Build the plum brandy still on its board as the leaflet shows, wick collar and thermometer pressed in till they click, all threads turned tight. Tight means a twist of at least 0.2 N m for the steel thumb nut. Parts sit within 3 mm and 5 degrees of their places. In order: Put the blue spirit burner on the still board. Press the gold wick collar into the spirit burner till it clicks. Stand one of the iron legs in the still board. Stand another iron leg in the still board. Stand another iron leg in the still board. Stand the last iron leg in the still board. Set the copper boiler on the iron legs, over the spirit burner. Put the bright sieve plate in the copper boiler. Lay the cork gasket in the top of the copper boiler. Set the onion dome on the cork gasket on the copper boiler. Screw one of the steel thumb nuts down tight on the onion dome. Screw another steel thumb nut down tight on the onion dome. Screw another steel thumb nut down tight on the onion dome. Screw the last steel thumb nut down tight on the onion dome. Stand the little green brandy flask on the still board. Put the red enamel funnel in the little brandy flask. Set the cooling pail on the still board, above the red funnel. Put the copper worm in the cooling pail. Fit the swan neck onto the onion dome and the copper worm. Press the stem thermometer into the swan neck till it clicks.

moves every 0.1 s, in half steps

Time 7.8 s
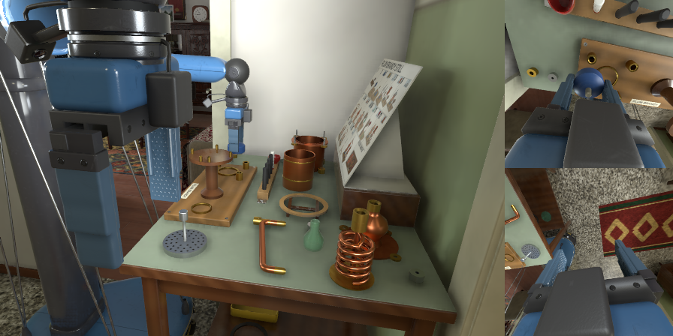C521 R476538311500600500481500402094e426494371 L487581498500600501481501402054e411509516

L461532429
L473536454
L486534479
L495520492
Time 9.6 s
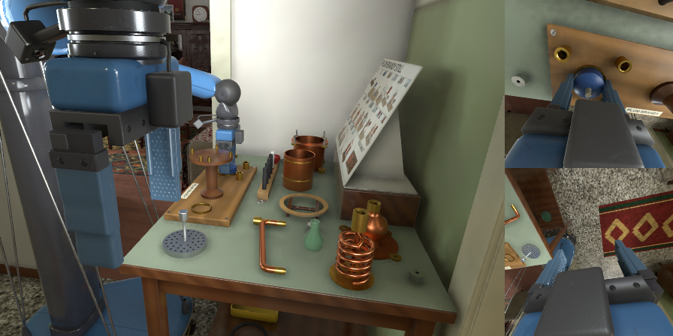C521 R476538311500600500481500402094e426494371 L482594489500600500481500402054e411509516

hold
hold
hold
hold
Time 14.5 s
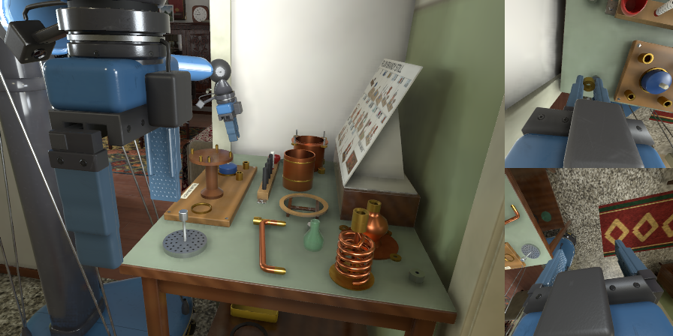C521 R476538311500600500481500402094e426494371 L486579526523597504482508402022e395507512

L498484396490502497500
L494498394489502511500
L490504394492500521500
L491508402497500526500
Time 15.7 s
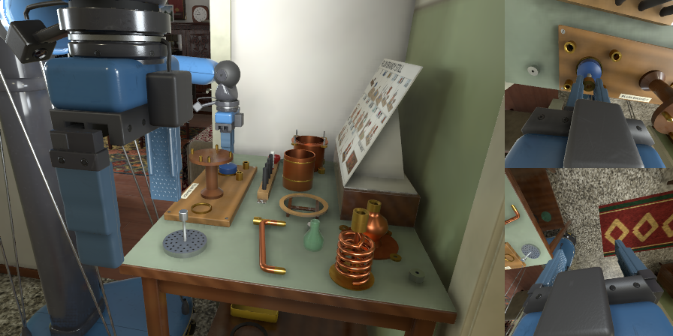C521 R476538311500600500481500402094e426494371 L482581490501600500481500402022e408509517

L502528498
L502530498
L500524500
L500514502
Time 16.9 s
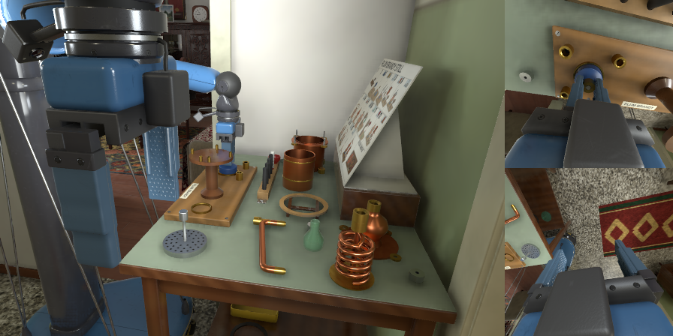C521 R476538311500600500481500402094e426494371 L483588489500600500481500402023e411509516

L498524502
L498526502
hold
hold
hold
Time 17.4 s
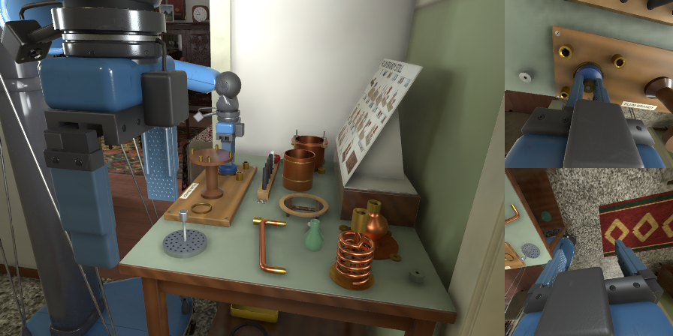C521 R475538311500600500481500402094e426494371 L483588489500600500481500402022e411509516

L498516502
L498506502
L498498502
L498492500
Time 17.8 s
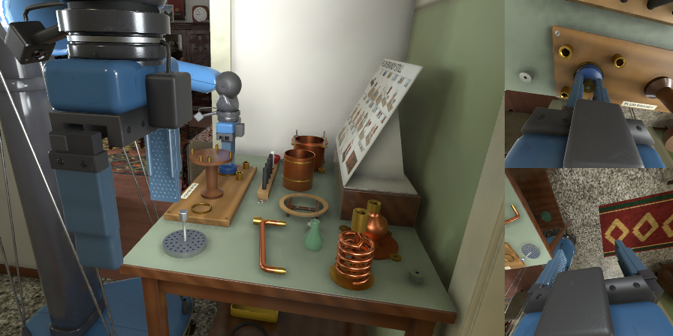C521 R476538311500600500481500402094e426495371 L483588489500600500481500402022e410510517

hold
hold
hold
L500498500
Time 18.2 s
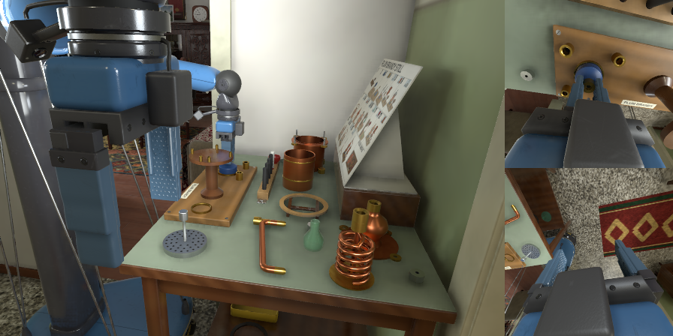C521 R476538311500600500481500402094e426494371 L482587489500600500481500402022e410509517

hold
hold
L500504500
L500506500
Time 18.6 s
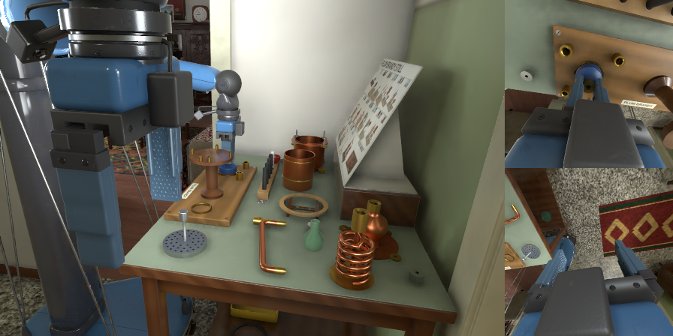C521 R476538311500600500481500402094e426494371 L483588489500600500481500402022e410509517

L500504500
L500502500
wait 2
L500500500500500500512
hold
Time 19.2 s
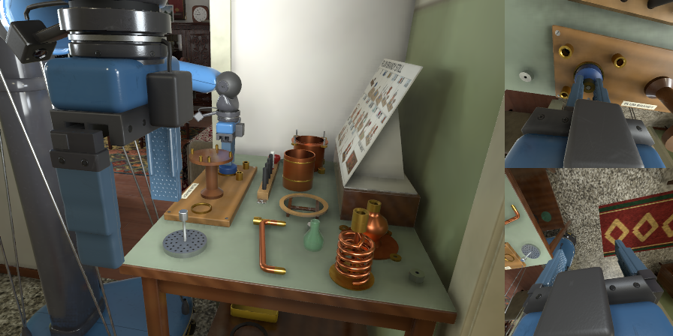C521 R476538311500600500481500402094e426494371 L483588489500600500481500402022e410509517

hold
hold
hold
hold
L500498502
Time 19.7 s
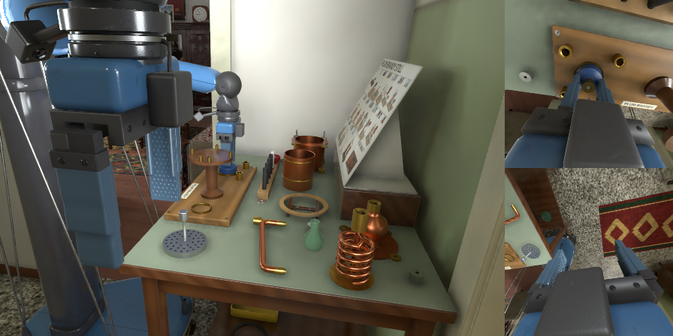C521 R476538311500600500481500402094e426494371 L483588489500600500481500402034e410509517

L500488502
L498478500
L498478500
L496482500
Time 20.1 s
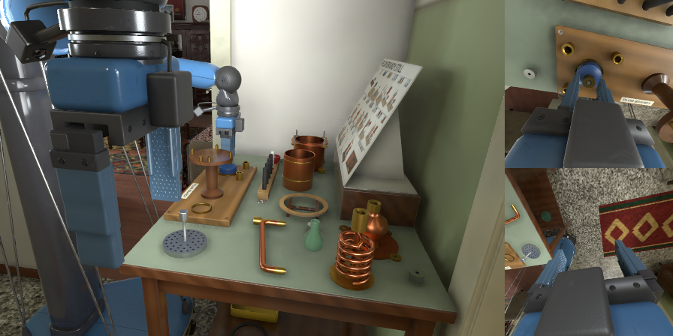C521 R476538311500600500481500402094e426494371 L482584490500600500481500402034e409509517

hold
hold
hold
L500500500500500500479
hold
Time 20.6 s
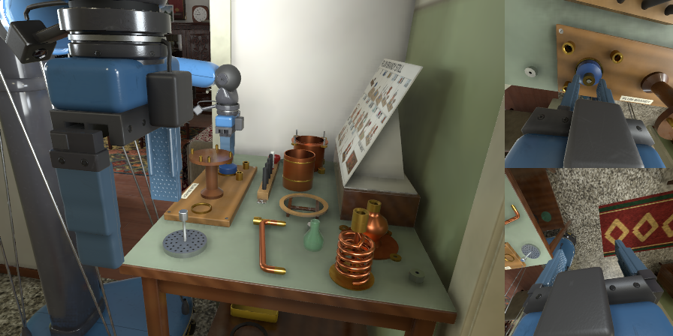C521 R476538311500600500481500402094e426494371 L482584489500600500481500402034e409509517

hold
hold
hold
hold
hold
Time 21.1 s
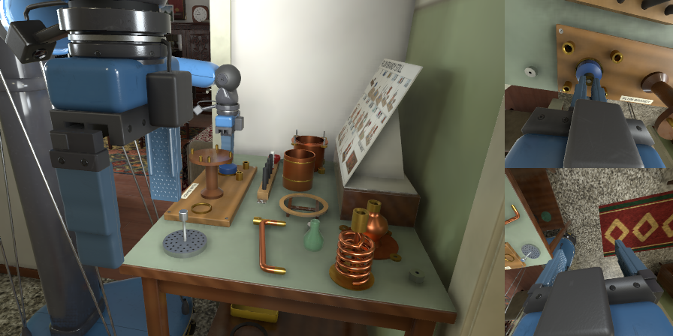C521 R476538311500600500481500402094e426494371 L482584489500600500481500402013e409509517

L500506500
L500510500
L500512500
L500514500
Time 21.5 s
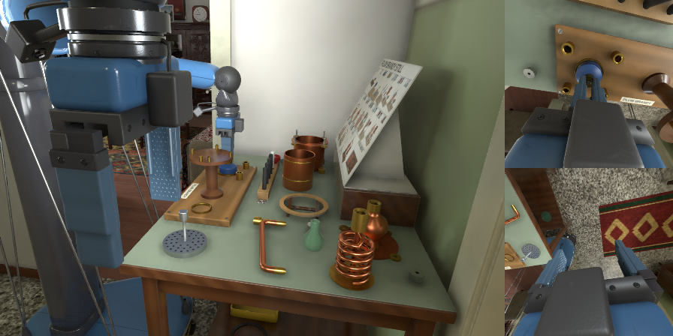C521 R476538311500600500481500402094e426494371 L482585489500600500481500402013e409509517

L500520500
L500526500
L500532502
L500532500
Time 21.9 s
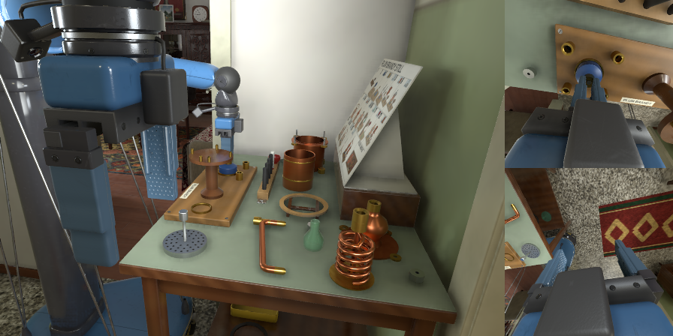C521 R475538311500600500481500402094e426494371 L482585490500600500481500402013e410509517

hold
hold
L500520500
L500508500
L500498500
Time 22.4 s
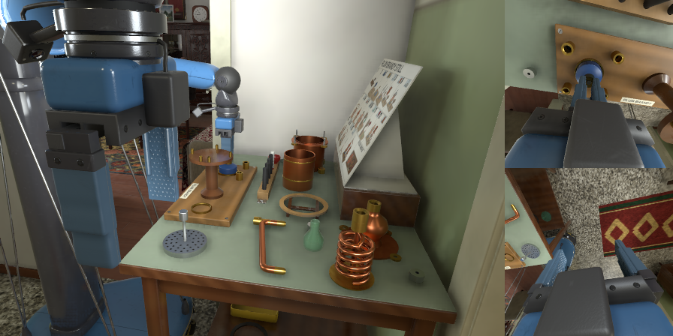C521 R476538311500600500481500402094e426495371 L482585490500600500481500402013e409509517

L500490500500500500524
hold
L498494500
hold
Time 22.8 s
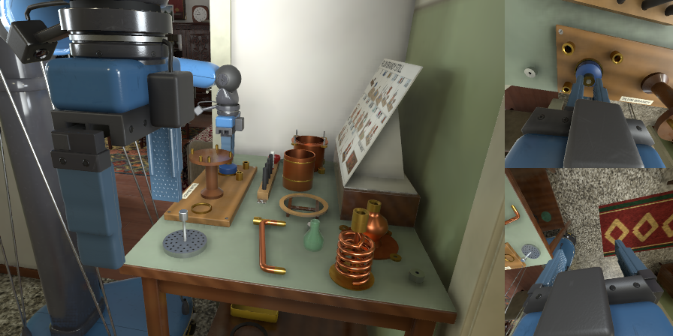C521 R476538311500600500481500402094e426495371 L482584489500600500481500402029e409509517

hold
hold
L500502500
L500514500
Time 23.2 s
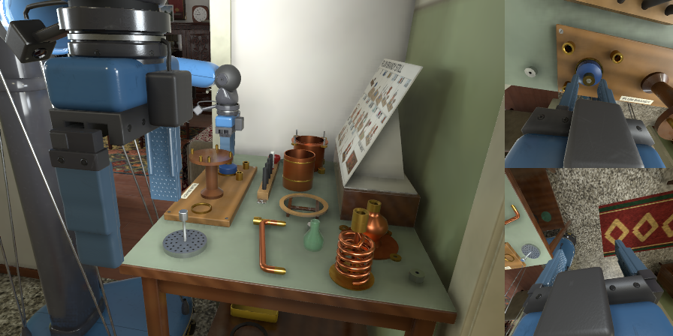C521 R476538311500600500481500402094e426494371 L482584489500600500481500402037e409509517

L500524500
L500516500
L500506500
hold
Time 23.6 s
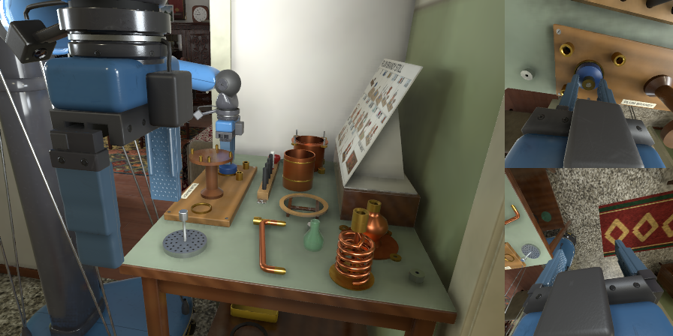C521 R476538311500600500481500402094e426494371 L482587489500600500481500402037e410509517

L500500500500500500463
hold
hold
hold
hold
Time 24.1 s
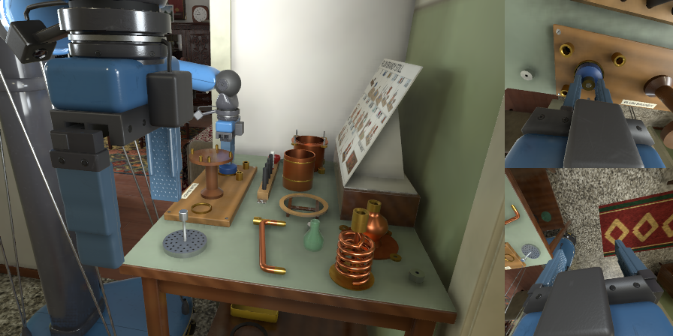C521 R476538311500600500481500402094e426494371 L482587489500600500481500402023e410509517

hold
hold
L500496500
L500492500
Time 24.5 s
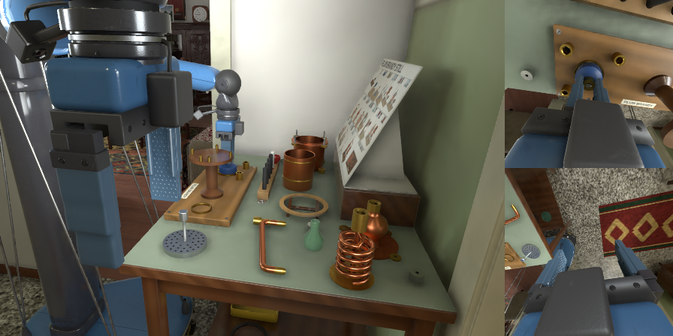C521 R476538311500600500481500402094e426494371 L482587489500600500481500402022e410509517

hold
hold
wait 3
L500498502
hold
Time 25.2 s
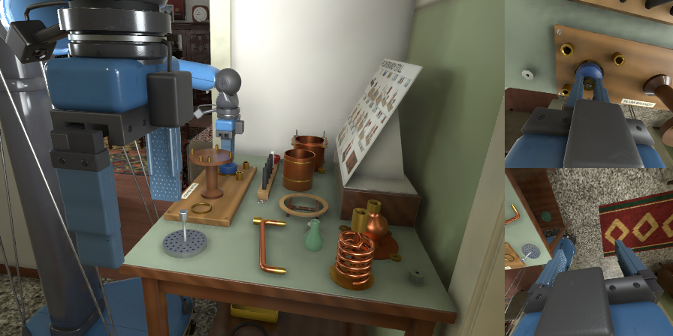C521 R476538311500600500481500402094e426494371 L482586490500600500481500402022e410509517

L498498500
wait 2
L500500500
L500504500
L500504500
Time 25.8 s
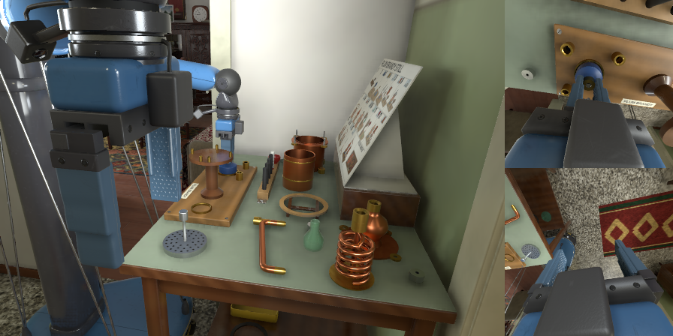C521 R476538311500600500481500402094e426494371 L482587490500600500481500402022e410509517

L500502500
hold
L500500500
hold
hold
L500498500500500500512
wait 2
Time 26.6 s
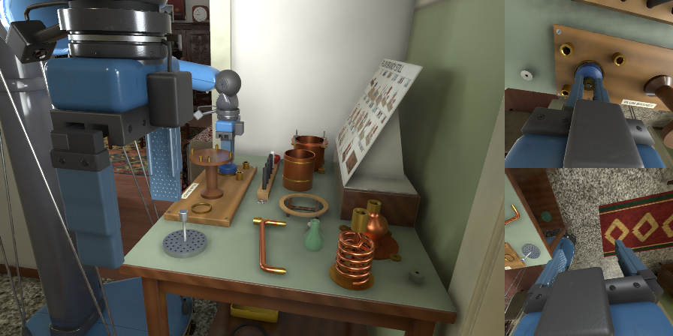C521 R476538311500600500481500402094e426494371 L482587490500600500481500402022e410509517

hold
hold
hold
L498498500
L500480500500504500500
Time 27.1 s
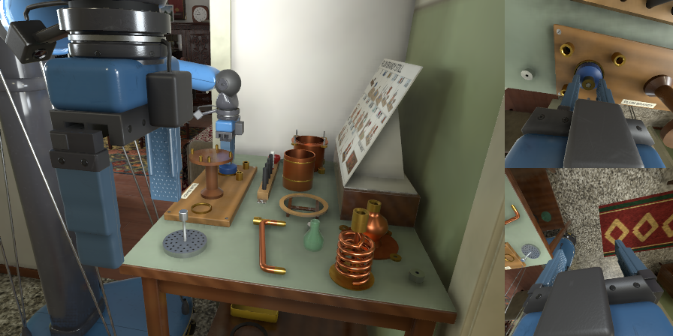C521 R476538311500600500481500402094e426494371 L482587489500600500481500402034e410509517

L506458501500514500493
L534448499500542500500
L564448496500568500500
L588460494500580500500
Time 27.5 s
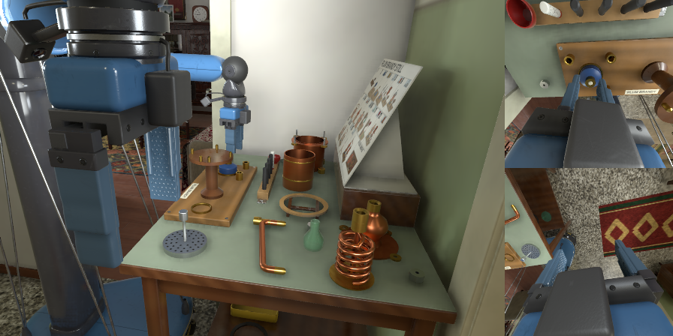C521 R476538311500600500481500402094e426494371 L489577489500600500453500412029e414509515

L598476493500584500500
L596488493500578500500
L582494492500568500500
L560496496500552500500
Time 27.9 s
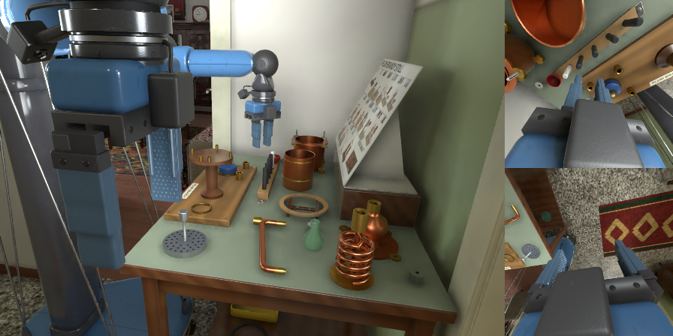C521 R476538311500600500481500402094e426494371 L510574487499600500412499452027e433507510

L538496498500534498500
L518498498500516498500
hold
hold
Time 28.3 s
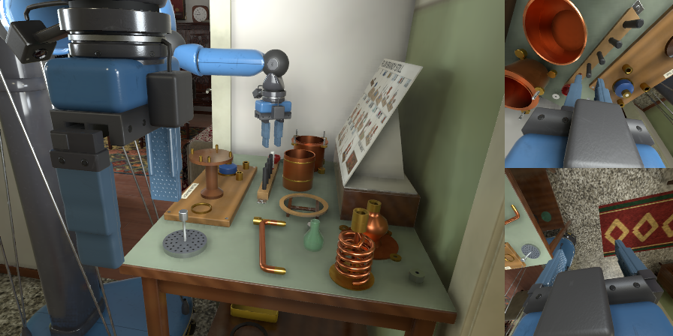C521 R476538311500600500481500402094e426494371 L515573487500600500406500467027e438506508

hold
L502518500
L502536498500502500500
L500542498
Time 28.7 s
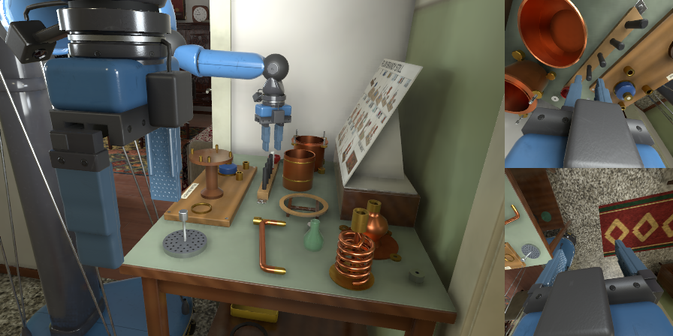C521 R476538311500600500481500402094e426494371 L515577487500600500405500467027e439506508

L500542500
L500536500
L500528500
L500516500
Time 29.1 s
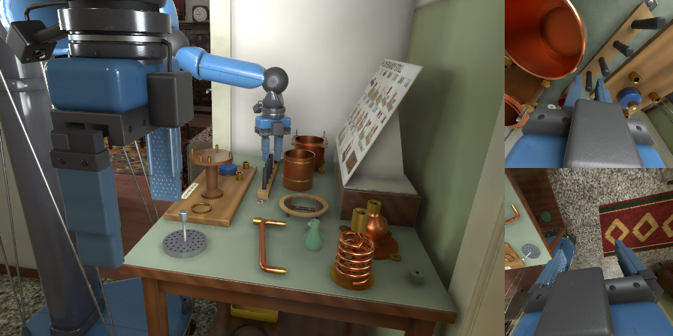C521 R476538311500600500481500402094e426494371 L515585487500600500405500468027e441505508

hold
hold
L498498500500500500494
hold
hold
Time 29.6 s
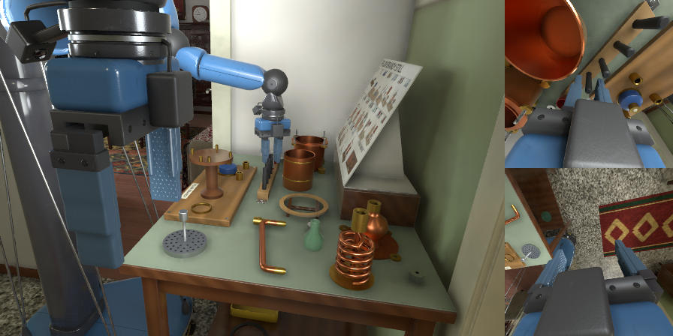C521 R476538311500600500481500402094e426494371 L515586487500600500405500468027e441505508

L500500500
L500500500500500500494
hold
L500500500500500500494
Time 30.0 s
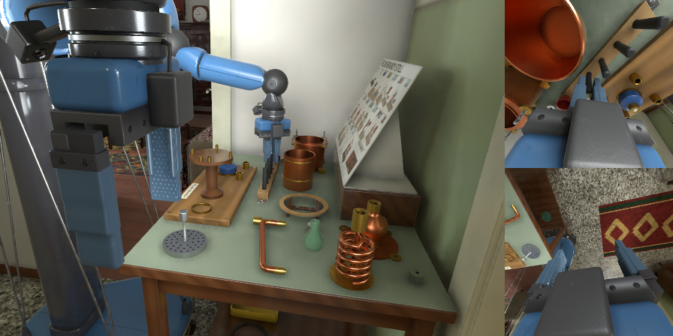C521 R476538311500600500481500402094e426494371 L515586487500600500405500468015e441505508

hold
L500500500500500500496
hold
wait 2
L500482500
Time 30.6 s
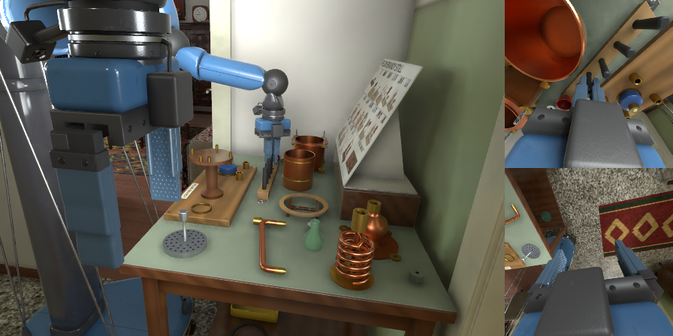C521 R476538311500600500481500402094e426494371 L515586487500600500405500468011e441505507

L498460502
L491440507
L479430514
L454444527
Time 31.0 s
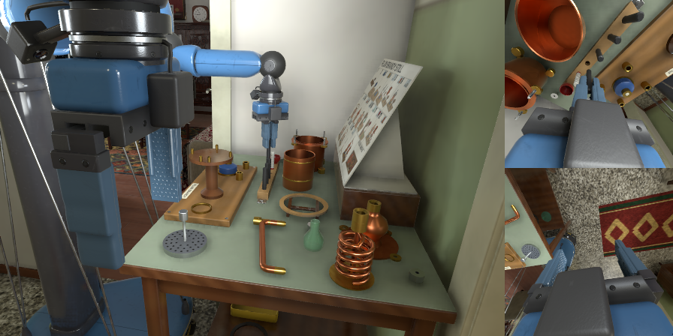C521 R476538311500600500481500402094e426494371 L512572489500600500405500468011e436506509

L432466541
L428490543
L439506538
L458518526
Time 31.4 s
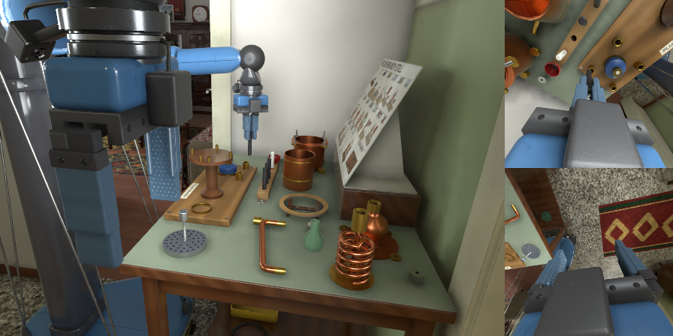C521 R476538311500600500481500402094e426494371 L498571498500600500405500468011e421509514

L477520514500500500500
L492514505
hold
hold
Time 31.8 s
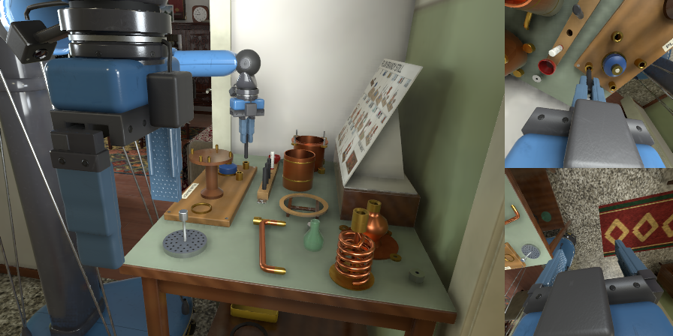C521 R476538311500600500481500402094e426494371 L496574498500600500405500468011e418509514

L498498500
L498500500
L498512500
L500524500
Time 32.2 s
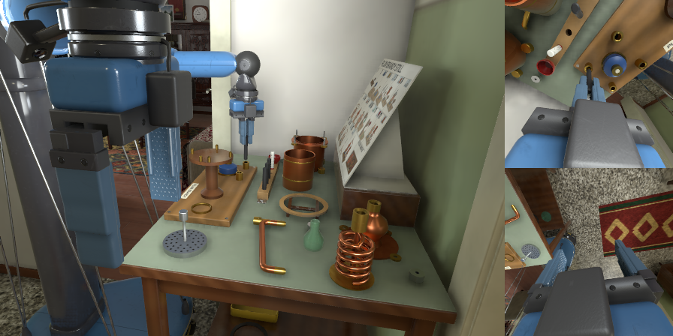C521 R476538311500600500481500402094e426494371 L496576498500600500405500468011e418509514

L500526500
L500524500
L498524500
L498522500
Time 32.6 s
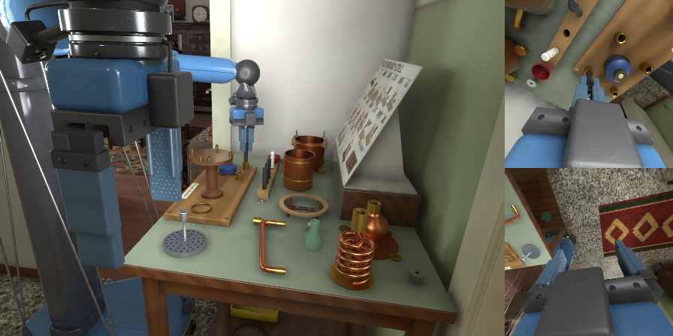C521 R476538311500600500481500402094e426494371 L496581498500600500405500468011e418509514

L498514500
hold
hold
L500500500500500502511
hold
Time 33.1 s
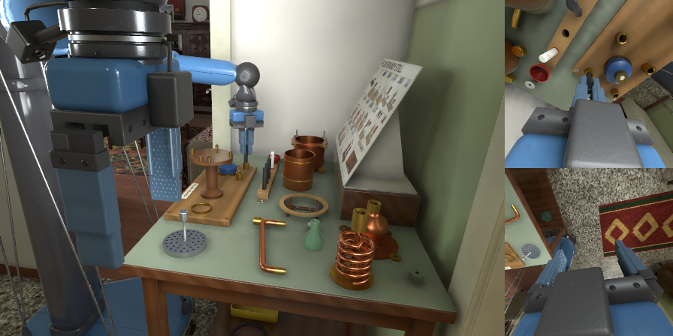C521 R476538311500600500481500402094e426494371 L496582498500600500405500468011e419509514

hold
hold
hold
L500498500
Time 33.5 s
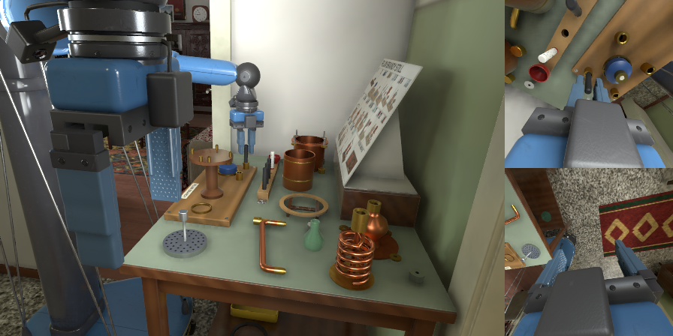C521 R476538311500600500481500402094e426494371 L496583498500600500405500468022e419509514

L500496500
L500480500
L502460498
L509446487500506500500
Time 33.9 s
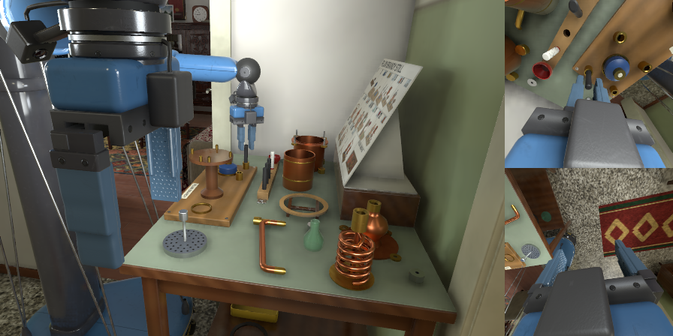C521 R476538311500600500481500402094e426494371 L496578498500600500405500468022e418509514

L521444472500512500505
L543460448500518500500
L558482430500524500500
L559498428500524500500
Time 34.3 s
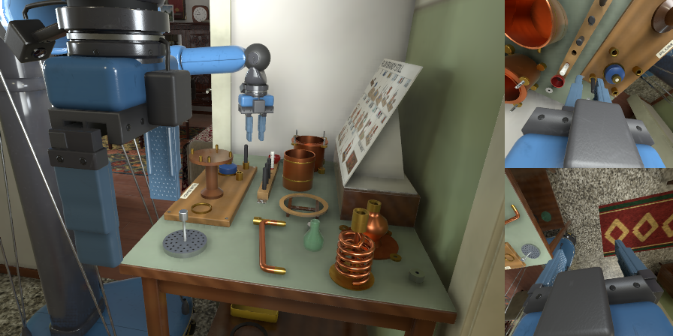C521 R476538311500600500481500402094e426494371 L504570488500600500402500481027e428508511

L552508437500520500500
L534516457498514500500
L518518474498510500500
L507510491
